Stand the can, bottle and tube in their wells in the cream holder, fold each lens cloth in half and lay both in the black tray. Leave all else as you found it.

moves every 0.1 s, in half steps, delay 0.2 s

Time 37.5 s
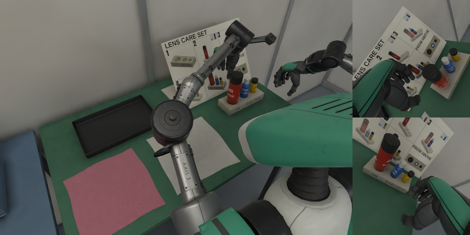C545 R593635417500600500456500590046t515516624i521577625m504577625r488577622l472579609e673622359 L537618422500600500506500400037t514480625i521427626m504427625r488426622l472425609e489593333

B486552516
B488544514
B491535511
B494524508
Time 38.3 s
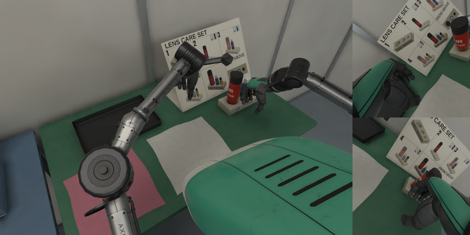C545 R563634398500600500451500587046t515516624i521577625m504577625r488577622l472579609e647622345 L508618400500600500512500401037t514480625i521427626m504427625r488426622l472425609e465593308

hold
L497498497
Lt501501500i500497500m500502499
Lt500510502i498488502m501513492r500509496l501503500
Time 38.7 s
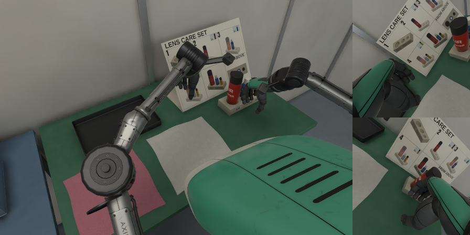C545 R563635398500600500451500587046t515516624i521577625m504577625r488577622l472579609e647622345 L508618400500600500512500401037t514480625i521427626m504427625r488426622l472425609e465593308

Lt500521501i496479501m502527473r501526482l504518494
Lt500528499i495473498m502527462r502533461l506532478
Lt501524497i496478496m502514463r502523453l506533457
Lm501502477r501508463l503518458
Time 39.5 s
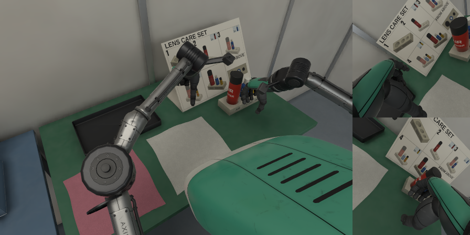C545 R564635398500600500451500587046t515516624i521577625m504577625r488577622l472579609e647622345 L508618400500600500512500401071t515512623i515394624m506456577r490460567l479461561e465593308

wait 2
Rt500498501i499503501m500497499
Rt500491501i498512501m500484491r500492498l501496500
Rt500481501i496518501m501472475r501470480l504477494
Rt500476499i495523498m502470457r502463460l507462477
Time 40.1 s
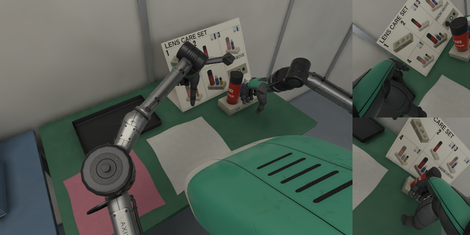C545 R564635398500600500451500587048t515514625i521581626m504573623r488576622l472579609e647622345 L508618400500600500512500401072t515512623i515394623m506456574r490460567l478461560e465593308

Rt500480497i496517497m502482462r502472453l506465457
Ri498510497m501494475r501491464l503482460
Ri499504499l501496476
Rm500500496r500501494
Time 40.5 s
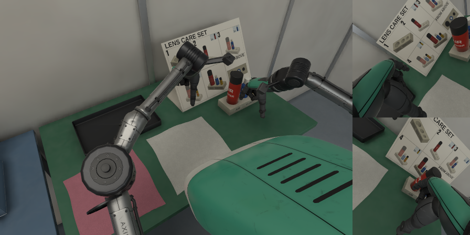C545 R564635398500600500451500587071t515489623i516605624m506544577r490539570l479538566e647622345 L508618400500600500512500401072t515512623i515394623m506456574r490460567l478461560e465593308

Rr500500498l501500498
Rl501500498
hold
Rl500500498
hold
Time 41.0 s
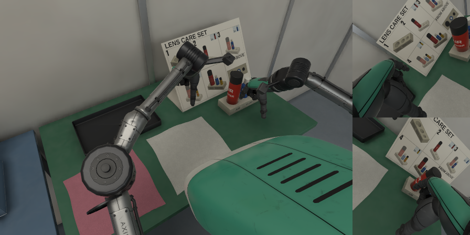C545 R564635398500600500451500587071t515488623i515604624m506544575r490540567l479538561e647622345 L508618400500600500512500401072t515512623i515394623m506456574r490460567l478461560e465593308

hold
Rl500501499
R496502498t500510501i500496501l500501499 L499504496t500490502i500511502
R488510495500498500500i500490501 L494514487500498500500
R475518493500496500500t500509501i500488501 L486530475500496500500t500491501i500510501
R464526489500494500500t500507500 L477544462500494500500t500495500i500506500
R452534489500494500500t500508501i500501500m500500499r500501499 L470556452499494499500t500496500
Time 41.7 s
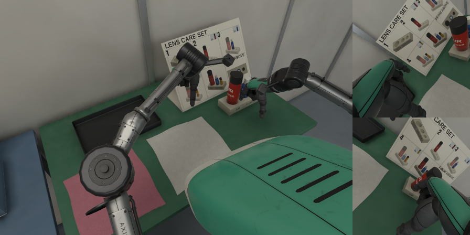C545 R562636397500600500450500587058t515497624i515596626m506544575r490540567l478539560e646622346 L507620398500600500513500401059t515504624i515404625m506456574r490460567l478461560e461594306

R446540487500492500500t500503500i500501499 L465568443499492499500t500499500r500500499
R439546485500490500500t500505501i500496500 L462574440499490499500t500493501i500507501m500500499r500500498l501500499e433518461
R437548484500490500500t500509500i500488500m500500498r500500498l501500498 L463576437499490501500t500498500i500501500m501500500r500500499l501500500
R436550482500488500500t500499500i499500500m500500501r500500501l501500500 L461576435497490500500m500500501
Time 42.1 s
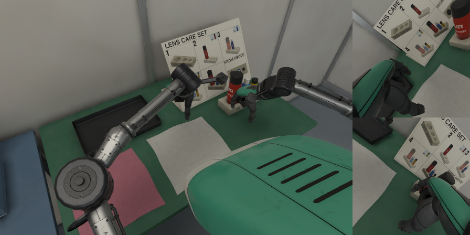C545 R552643395500600500446500584050t515503624i515593626m506544574r490540566l478539560e643620351 L501632388500600501518501402052t515500624i515408625m506456574r490460566l478461559e448598300

R436548482500486500500m500500501r500500501 L464574436497488500500m500500501r500500501
R440546484500486500500l500500501 L464574438499486499500i500498500
R448542487i500502500e470486529 L468570443
R459538491 L473564452499494501500
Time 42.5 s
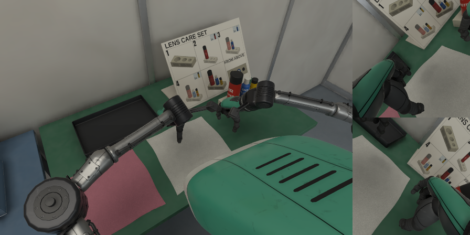C545 R539653392501600500439501579048t515504625i515590626m506544574r490540566l479539560e637618358 L494648375500600500526500403049t515498625i515409625m506456575r490460566l479461559e437603291

R472528493 L481550466
R483522493 L489536478
R493510498500498500500 L495516491
R499504499
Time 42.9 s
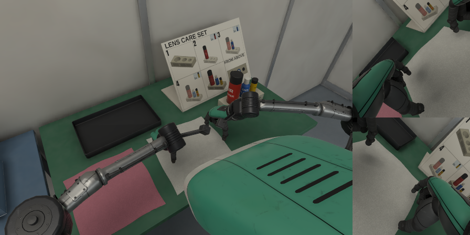C545 R532660390501600500437501578050t515502625i515591626m506544574r490540566l479539560e632617361 L489660367500600500530500404050t515498624i515408625m506456575r490460566l479461559e432607286

hold
hold
hold
hold
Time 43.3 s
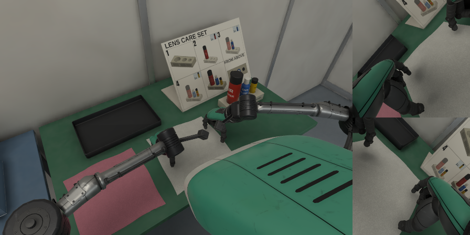C545 R531661390501600499436501577050t515502625i515591626m506544574r490540566l479539560e632617362 L488661366500600500530500404050t515498624i515408625m506456575r490460566l479461559e432608286

R500506500 L500504500
R500522503501500501500 L499518499
R500536503 L499530499499500499500
R501536501 L497532500
R500526500 L499528501
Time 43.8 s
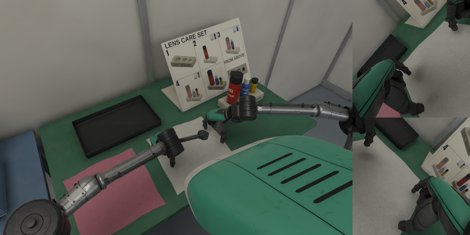C545 R531664390500600500436500577050t515502625i515591626m506544574r490540566l479539560e632618362 L488663366500600500530500404050t515498624i515408625m506456575r490460566l479461559e432609286

R500516500i500501500 L499522501
R500514500t500505500i501497500m500500499r500500499l500500499 L500520500
R500510500t501509500i501494500m500500497r500500497l500500497 L499516501500498500500
R501508501l501500497
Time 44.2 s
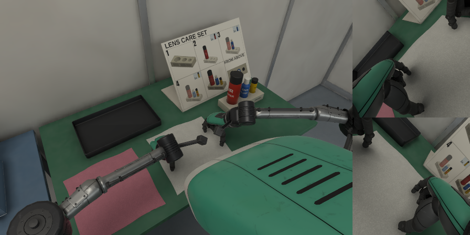C545 R531667390500600500436500577051t515502624i514591626m506544574r490540566l479539560e632618362 L488667366500600500530500404050t515498624i515409625m506456575r490460566l479461559e431611286

R501508501499500501500t500507500m500500497r500500497 L500512500
Ri500496500m500500497r500500497l501501498 L499510499
R499506501t500505500m500500497 L500508500t501498500
Ri500497500r500501499
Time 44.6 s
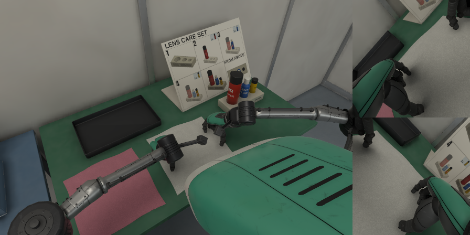C545 R531667390499600500437500577049t515503624i515590625m506544570r490540563l479539557e632619361 L488668366500600500530500405051t514498624i515409625m506456575r490460566l479461559e431612286

Rm500500501
Rr500500501l500499501 Lt502498501
Rt501505501m500500502r500500502
Rm500500502l500499502
Ri501498501r500500502 Li500499500
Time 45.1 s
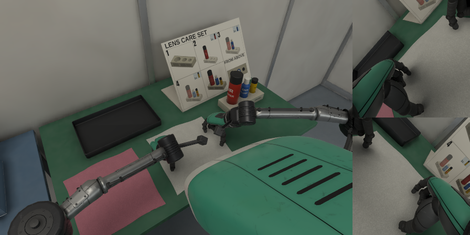C545 R531667390500600500437500577049t515502624i515590625m506544570r490541563l479539557e632619361 L488667366500600500530500405050t514498624i515409625m506456575r490460566l479461559e431612286

Rt500504500m500500502
Rl500500501 L499506501499500499500t502498500
Lt502500500
Ri500499500 Lt501496500i500505500m500500499r500500499
R500506500499500499500r500500501 L500508500t500494500i500508500m500500497r500500497l500500498
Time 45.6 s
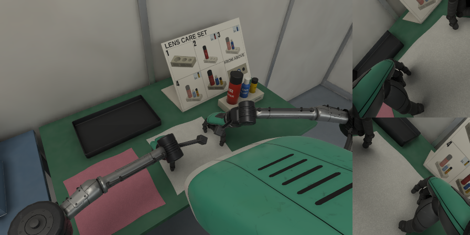C545 R531667390499600500437500577049t515503624i515589626m506544573r490541564l478539558e632619361 L488667366501600499530499405050t515498625i515409625m506456575r490460566l479461559e431612286

Lt500495500i500506500
Lm500500497r500500497l501500497
Lt500496500i500504500m500500497r500500497
Lt500497500m500500497r500499498l500499498
Rt501507501i501495500 L499506499t500494500i500507500m500500499l500499500
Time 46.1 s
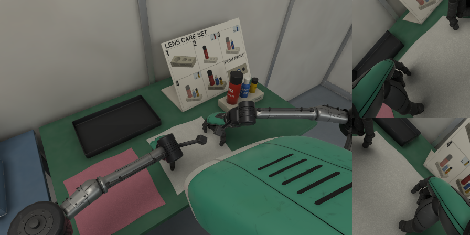C545 R531667390500600500437500577049t514503624i515590626m506544573r490541565l478539558e632619361 L488668366501600500530499405049t515498624i515410625m506456570r490460562l479461556e431612286

Rt501512500i501490500m500500499r500500498l501500499 Lt501488500i501512500m500500499r500499499l500499499
Rt501517500i501485500m500500497r500500497l501501497 Lt501483500i501517500m500500497r500499498l500499498
R500504503t501518500i501485500 Lt501483500i502517500r500500497
Rt501516499i501485499m500500497r500500497 Lt500484499i501516499m500500497r500499497l500499498
Rt501515498i501486498m500500497r500500497l500500498 Lt501486498i501515498m500500497r500499497l500499498
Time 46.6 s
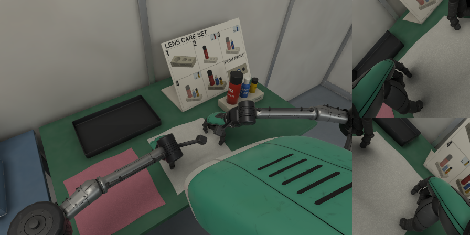C545 R531667390500600500436500577035t515513624i515581626m506544570r490541563l479540556e632619362 L488667366501600500530499405034t515488624i515420625m506456567r490459560l478459554e431612286

Rt501515498i501487498m500500497l500500498 Lt501487498i501514498l500499498
Rt501514498i501489498m500500497r500500497l500500498 Lt501489498i501513498m500499498r500499498l500499498
Rt500512498i500491498m500500497l500501498 Lt501491499i501512498m500499498
Rt500511498i500492499m500500497r500501497l500501498 Lt500492499i501511498
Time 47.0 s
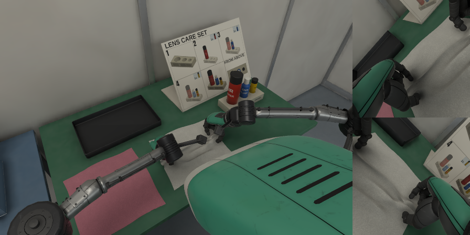C545 R531667390500600499436500577016t516525623i517567624m506544567r490540560l479540554e632619362 L488667366501600500530500405014t516473623i516431624m506456564r490458557l478458552e431612286

Rt500510498i500494499l500501498 Lt500493499i501509498
R500502500t500509499i500495500m500501498 Lt500494499i501508498
Rt500508499i500495499r499501499l500501499 Lt500495499i500507498r500499499
R500502500t501508499 L501504499t500496499i500506499
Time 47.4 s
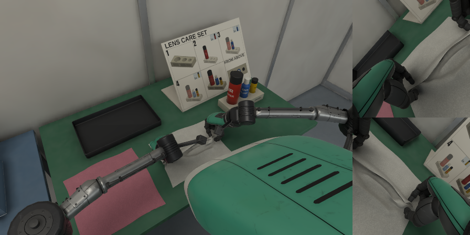C545 R531668390500600499437501577004t515533622i517559623m506544564r490541557l478541551e632619362 L488668366501600499530499405001t516465622i517441623m506455563r490457556l478458551e431612286

Rt501508498i501494498r499501499 L500504500t500496499
Rt501508498i501494499r500501499 Lt500495499i500505499
R499504501t501508498
Ri500496499 Lt500495499i500505499
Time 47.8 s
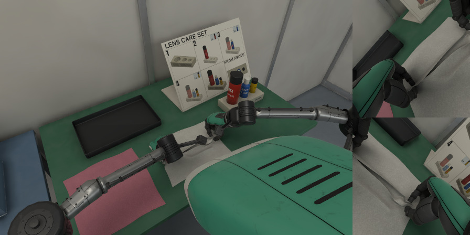C545 R531668390500600499437500577000t516538622i517555622m506545563r490542556l478542551e632619362 L488668366501600499530499405000t516463621i517445622m506455563r490457556l478458551e431612286

Rt501507499i501495499 Lt500495499i501506499
Rt501507498 Lt500494499
Ri501494499 Li501507498
R501502501t501508498i501493498 Lt500493498
R500498500 L500500500i501507498
R500492500t501509497 L500492500
R499484499t501509497i501492497 L500482500i501507498
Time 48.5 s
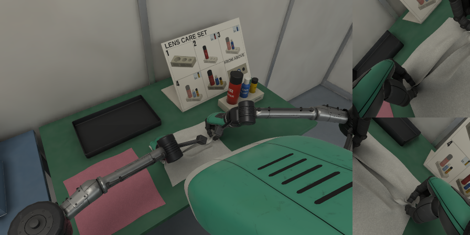C545 R531667390500600499437500577000t516539623i517555623m506545563r490543556l478542551e632619362 L488668366501600499530499405000t516462622i517446623m506455563r490457556l478458551e431612286

R499476499 L500474500t500492498i501508498
R499474499 L501470499
R499478499 L501476499
Lt501490497i502509497
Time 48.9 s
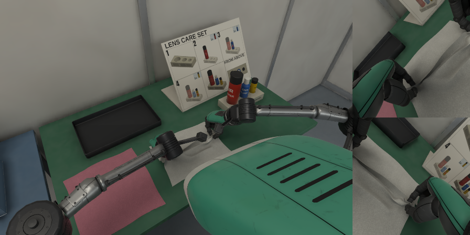C545 R531663390500600500437500577000t516539623i517555623m506545563r490543556l478542551e632618362 L488663366501600499530499405000t516462623i517447624m506455563r490457556l478458551e431610286

L501496501
hold
Lt500489497i501510496
hold
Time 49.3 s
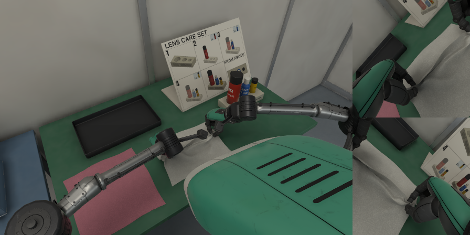C545 R531662390500600499437500577000t516539623i517555623m506545563r490543556l478542551e632618362 L488662366501600499530499405000t516461623i517447624m506455563r490457556l478458551e432610286

R500500500
Lt501489496i502511496
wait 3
R495482507 L495480507
R492460515 L491460516t501488496
R487436525 L486436526501500501500e510470502
R481424530 L481424530
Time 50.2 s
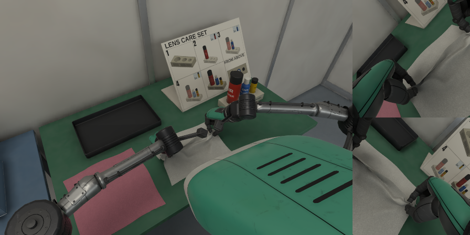C545 R530659391500600499437501577000t516539623i517555623m506545563r490543556l478542551e631617362 L488658368501600499530499405000t516461623i517447625m506455563r490457556l478458551e432608286

R471418534 L470414532i502512496
R457424530 L456424529501500501500
R429444520503498500500 L431444519i502512495
R406468509e416464535 L408468505501498501500t501487495i502512495e488498481
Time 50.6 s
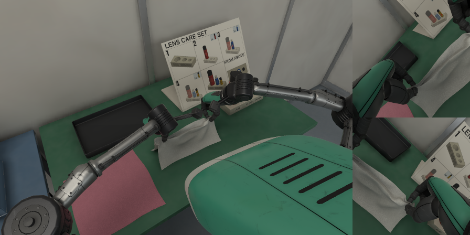C545 R524643398500600499437501577000t516539623i517555623m506545563r490543556l478542551e623611367 L482643374500600500530500405000t516461624i517447625m506455563r490457556l478458551e434603286

R391490498500496500500e406466533 L394490492500496500500e468506449
R387500493500496500500e402474528 L392502487501496499500
R387510491501496501500e398484524 L390510485501496499500
R389508492501496501500e400486514 L392506487501496501500
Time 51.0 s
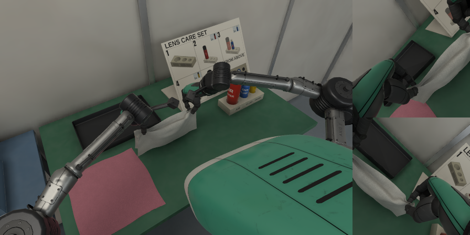C545 R504640398501600499435501576000t516539623i517555623m506545563r490543556l478542551e605604373 L462639373500600500532500405000t517462624i518447625m506455563r490457556l478458551e428604277

R389508492501496501500 L392506487500494503500
R388508495501496501500 L392506489501494501500
R392510508505496503500 L395508502504496502500
R402514525508498506500 L403512520507498505500
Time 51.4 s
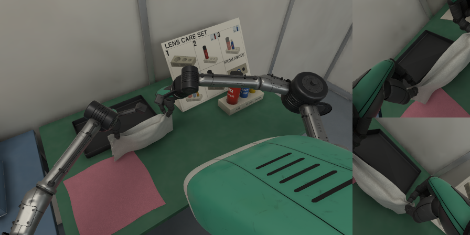C545 R481641397501600499432501574000t516539623i517555623m506545563r490543556l478542551e583602375 L440641371500600500535501406000t517462624i518447625m506455563r490457556l478458551e423608268

R422516551512500508500e433508490 L421516546509498508500
R439522570515500511500 L439520567514500509500
R452528578518500511500 L455526575516500512500e513512542
R457538575519500512500 L459534574519500512500e513514542
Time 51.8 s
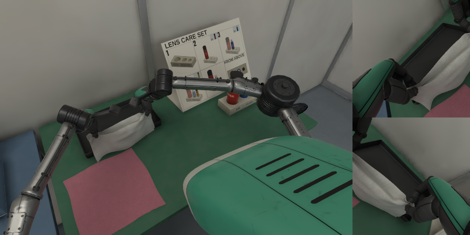C545 R463645407496600507432492573000t516539623i517555623m506545563r490543556l478542551e568604374 L422644381495600508536509407000t517461624i518447625m506455563r490457556l478458551e423612271

R461542570519500512500 L462540569518500511500
R465548566519500512500 L462546563518500511500
R467550562516500509500 L467548559515500511500
R470554556514500509500 L471552555514500509500
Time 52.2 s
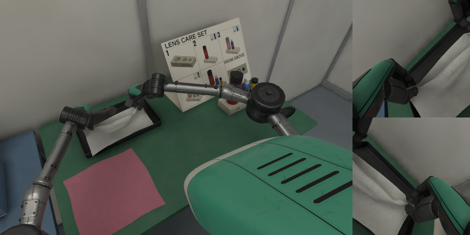C545 R455652420489598517433480571000t516539623i517555624m506545563r490543556l478542551e560611373 L414651394489598517535520409000t517461624i518447625m506455563r490457556l478458551e426615278

R472554549514500509500 L474552550514500509500
R476550545514500509500 L476548545515500508500
R479540540512500508500t501509497 L481538539511500506500
R484530533510500505500 L485528532508500503500
